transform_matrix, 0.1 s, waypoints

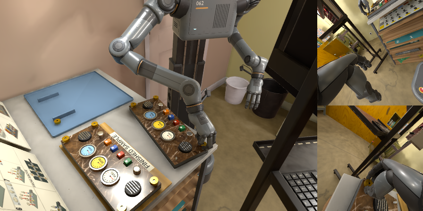R 562 -177 930, 0 0 -100, 97 24 0, 19, tips 17 29 123, 25 64 125, 6 64 124, -14 43 56. L 252 250 842, 0 0 -100, -87 50 0, 80, tips 17 2 123, 28 -94 124, 6 -95 125, -17 -96 121. Base. Camera 1065 -493 1533, -77 20 -60, 24 97 1
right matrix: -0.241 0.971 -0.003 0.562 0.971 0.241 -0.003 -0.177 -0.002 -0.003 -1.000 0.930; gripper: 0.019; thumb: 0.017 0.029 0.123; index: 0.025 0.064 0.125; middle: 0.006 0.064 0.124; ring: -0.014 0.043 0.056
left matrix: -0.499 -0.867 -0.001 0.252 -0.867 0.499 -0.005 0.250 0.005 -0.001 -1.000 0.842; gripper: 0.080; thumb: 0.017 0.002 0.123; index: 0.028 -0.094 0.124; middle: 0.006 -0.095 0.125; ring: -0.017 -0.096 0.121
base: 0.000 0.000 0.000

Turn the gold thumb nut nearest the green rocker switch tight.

right matrix: 0.444 0.896 -0.005 0.564 0.896 -0.444 -0.005 -0.179 -0.007 -0.003 -1.000 0.931; gripper: 0.004; thumb: 0.020 0.052 0.115; index: 0.024 0.051 0.121; middle: 0.006 0.053 0.120; ring: -0.013 0.043 0.056
left matrix: -0.499 -0.867 -0.001 0.252 -0.867 0.499 -0.005 0.250 0.005 -0.001 -1.000 0.841; thumb: 0.017 0.002 0.124; ring: -0.016 -0.095 0.121
